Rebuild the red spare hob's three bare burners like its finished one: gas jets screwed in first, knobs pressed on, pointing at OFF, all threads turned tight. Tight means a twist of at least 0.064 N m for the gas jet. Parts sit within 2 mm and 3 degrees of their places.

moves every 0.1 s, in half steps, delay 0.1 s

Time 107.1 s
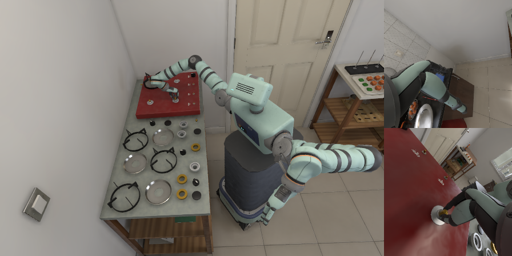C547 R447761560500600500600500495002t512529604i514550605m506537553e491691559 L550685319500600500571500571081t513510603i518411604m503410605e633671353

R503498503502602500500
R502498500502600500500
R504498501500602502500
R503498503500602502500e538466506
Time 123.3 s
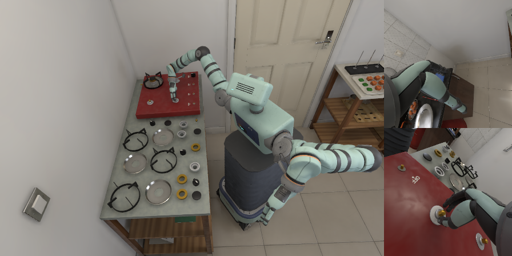C547 R447759561500600500482500402024t513522604i520561606m505557605e503677559 L550686319500600500571500571081t513510603i518411604m503410605e633671353

R506478501i500495500
R506484501
R502490500
hold
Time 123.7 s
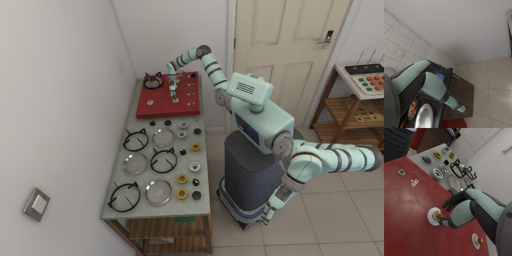C547 R448755561500600500482500402022t513522604i520556605m505557605e505675558 L550685319500600500571500571081t513510603i518411604m503410605e633671353

hold
hold
hold
hold
hold
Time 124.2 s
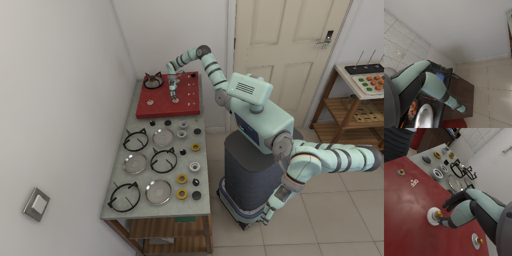C547 R447755561500600500483500402022t513522604i520556605m505557605e505675558 L550685319500600500571500571081t513510603i518411604m503410605e633671353

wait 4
Rt500499500i500502500m500499500
Rt500493502i499510502m499493497
Rt499481502i497522502m499483481
Rt500473500i496527499m500482468
Rt500475497i495522496m501489466
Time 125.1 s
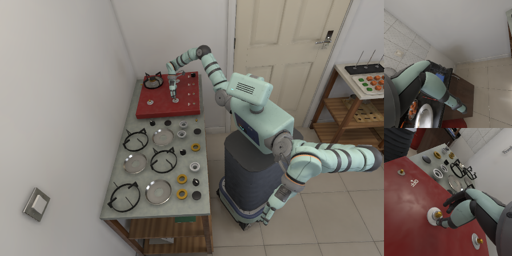C547 R447755561500600500483500402031t512514606i519567608m504547599e505675558 L550685319500600500571500571081t513510603i518411604m503410605e633671353

Ri495512496m501497478
Rm500500490
Ri498502499m500500496
hold
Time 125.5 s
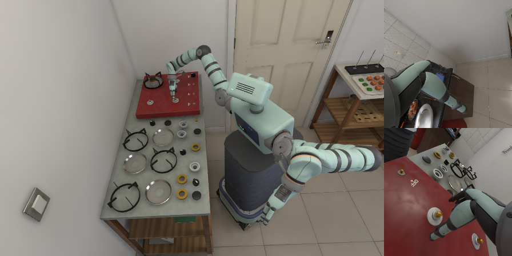C547 R447755561500600500483500402059t512490603i513587605m505537564e505675558 L550685319500600500571500571081t513510603i518411604m503410605e633671353

R505492497
R510482494
R522478487
R537482477
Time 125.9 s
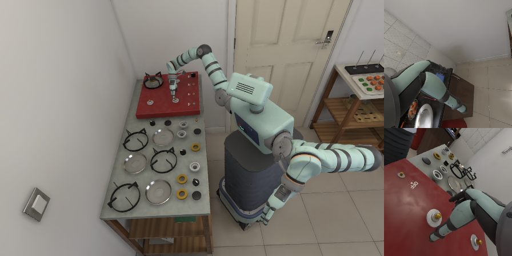C547 R449753560500600500483500402060t512489603i513587604m505537563e506674558 L550685319500600500571500571081t513510603i518411604m503410605e633671353

R555488465
R570492454
R578496448e561466487
R560498460e557488502
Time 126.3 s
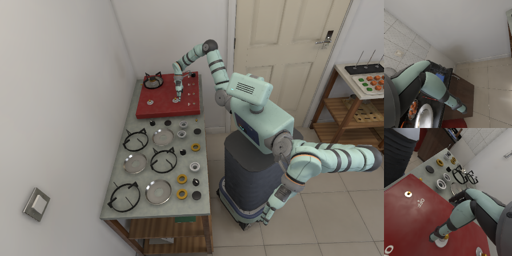C547 R461752552500600500482500402060t512489603i513587604m505537563e515666554 L550685319500600500571500571081t513510603i518411604m503410605e633671353

R527498482e529502507
R505498497
hold
hold
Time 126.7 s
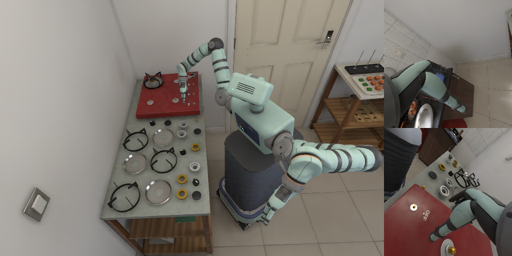C547 R467752548500600500482500402060t512489603i513587604m505537563e523664555 L550685319500600500571500571081t513510603i518411604m503410605e633671353

hold
B499497497
B496486488
B492472476
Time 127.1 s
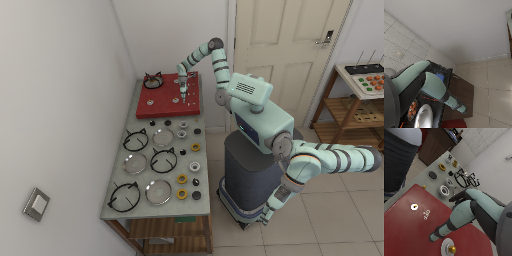C547 R467751549500600500482500402060t512489603i513587604m505537563e523664555 L549686319500600500571500570081t513510603i518411604m503410605e632671354

B488460466
B485452458
B483447453
B482447453
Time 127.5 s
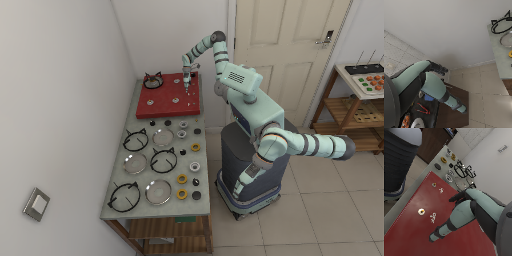C547 R474752582500600500471500404060t512489603i513587604m505537563e528664578 L529685345500600499579500562081t513510603i518411604m503410605e618670366

B484451457
B487459463
B491470473
B495483485
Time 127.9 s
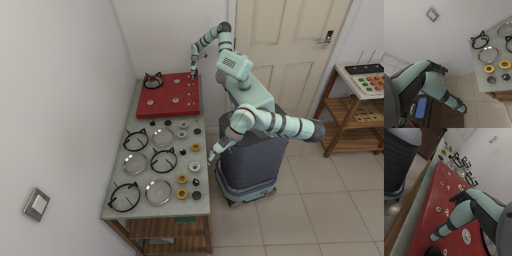C547 R486752616500600500459500409060t512489603i513587604m505537563e541664606 L511685374500600499586501551081t513510603i518411604m503410605e601671384

hold
hold
hold
hold
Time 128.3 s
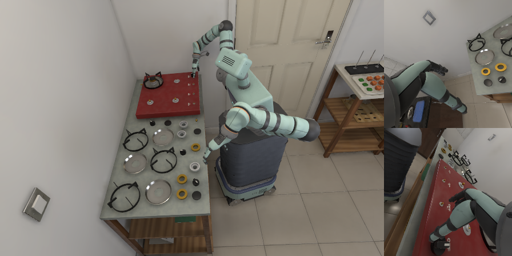C547 R487751618500600500458500409060t512489603i513587604m505537563e543664611 L509686375500600500587500550081t513510603i518411604m503410605e597671388

hold
R502500507
hold
hold
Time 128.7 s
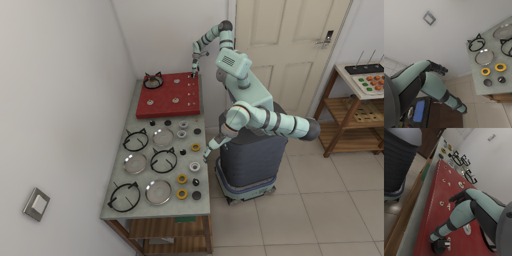C547 R487752619500600500458500409060t512489603i513587604m505537563e543664611 L509685377500600499587500550081t513510603i518411604m503410605e598671388

hold
hold
R502490499500492500500t500505501i500494501
R501484496500484500500t500511501i500489501
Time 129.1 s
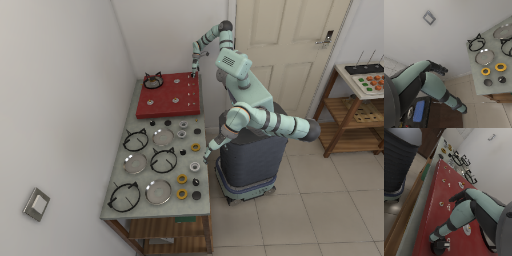C547 R487751619500600500459500409060t512489603i513587605m505537563e543664611 L509686376500600500587500550081t513510603i518411604m503410605e598671388

R499482487500478500500t500513501i500489500
R498484477500474500500t500513500i500493499
R494488467500468500500t500512500i500493499
R493492463500464500500t500512500i500489500
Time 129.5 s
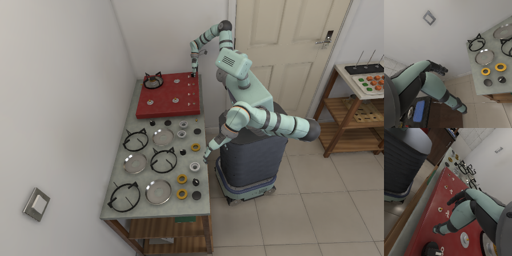C547 R487748615500600500476500403038t512505604i513573605m505537563e542663611 L509685376500600500587500550081t513510603i518411604m503410605e598671388

R495496462500464500500t500512500i500488500
R495498462498464500500t500510500i500489500
R495500462498462500500t500507500i500495500
R494500461500462502500t500502500i500496500
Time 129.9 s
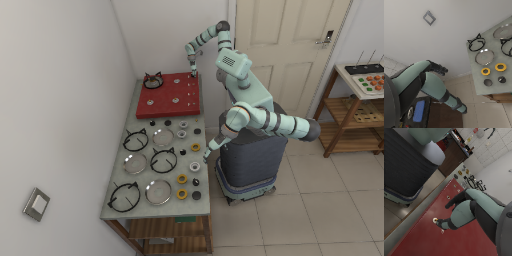C547 R485748606501600500504500400018t513518605i513560605m505537563e539664611 L509685376500600500587500550081t513510603i518411604m503410605e598671388

R494500461500464502500t500499500i500498500
R495500462500464500500t500504499i500493499m500500499
R495500462500464500500t500502500i500499500m500500499
R495500464500462500500m500500501
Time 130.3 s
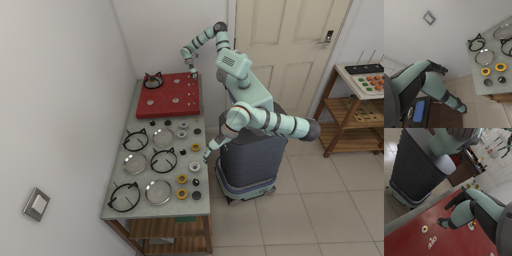C547 R484749598500600500532500405013t513520604i513555605m505537562e534666613 L509685376500600500587500550081t513510603i518411604m503410605e598671388

R495500464498462500500m500500501
R494500466498464500500e475526516
R494500466500464500500e475526516
R494500466500464500500e469526515
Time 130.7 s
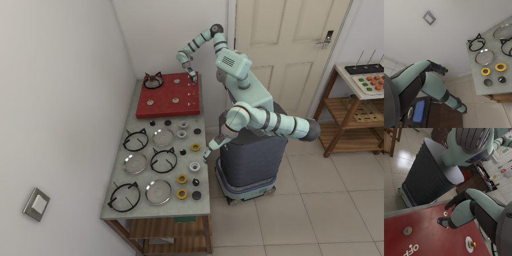C547 R482749590500600500558500419013t513521605i513557606m505536563e529670616 L509686376500600500587500550081t513510603i518411604m503410605e598671388

R496500466500464500500
R496500466500462502500
R496498466498462501500
R496500466498464500500
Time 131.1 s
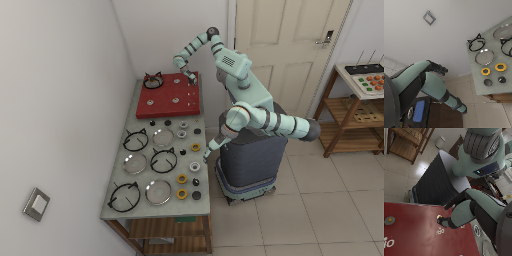C547 R481750582500600500579500439013t513521605i513557606m505536563e522676618 L509685376500600500587500550081t513510603i518411604m503410605e598671388

R497500464500464500500
R497500464500464500500
R496500466500464500500
R496500466500464500500
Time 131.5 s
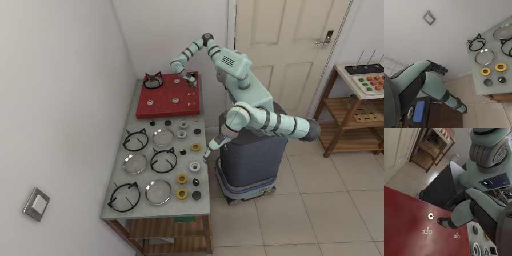C547 R479750574500600500593500464013t513521605i513557606m505536563e513687622 L509685376500600500587500550081t513510603i518411604m503410605e598671388

R496500466498464500500
R497500464498462500500
R499500465500462500500
R499500465500464500500
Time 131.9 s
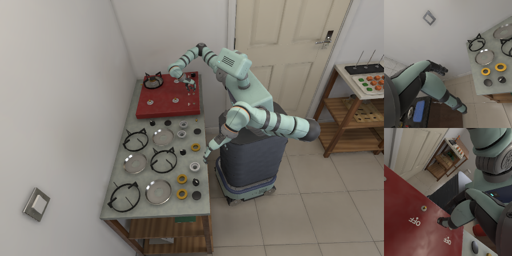C547 R478751566500600500600500492013t513521605i513557606m505536563e501703621 L509685376500600500587500550081t513510603i518411604m503410605e598671388

R499498465500464500500
R499498465500464500500
R498500467500462500500
R498500467500462502500
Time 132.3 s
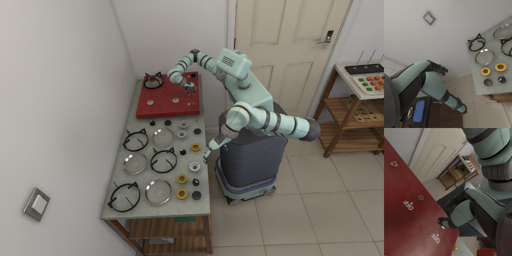C547 R478751558500600500598499520013t513521605i513557606m505536563e490710615 L509685376500600500587500550081t513510603i518411604m503410605e598671388

R501500465498464501500e459488458
R501500465498464500500e461480459
R501498465500464500500e461478453
R501498465500464500500e465478458
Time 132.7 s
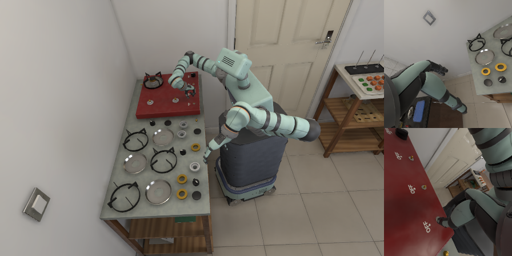C547 R477752550500600500588500548013t513521605i513557606m505536563e480708606 L509686376500600500587500550081t513510603i518411604m503410605e598671388

R502498468498464500500e469476453
R505500466500462500500e469482453
R508500463500462500500e468480446
R509500457498464500500e471478445
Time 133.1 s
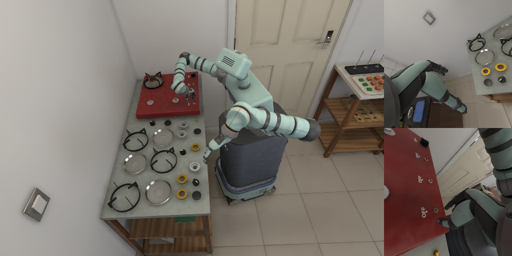C547 R477752542500600501570499571013t513521605i513557606m505536563e473704595 L509685376500600500587500550081t513510603i518411604m503410605e598670388

R510500455498464500500e472488441
R511500455500464502500
R515502456500464502500
R515504456498462500500e483478440
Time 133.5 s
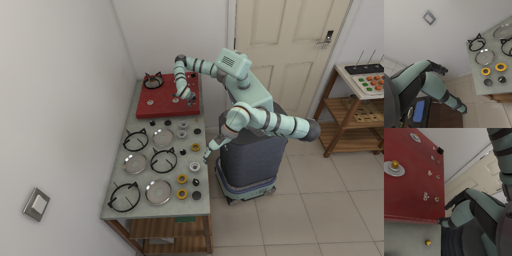C547 R480753532500600501548499588013t513521605i513557606m505536563e467700582 L509686376500600500587500550081t513510603i518411604m503410605e598671388

R517508459498462500500
R516514463498464500500
R512524468498464500500
R511532474500464500500
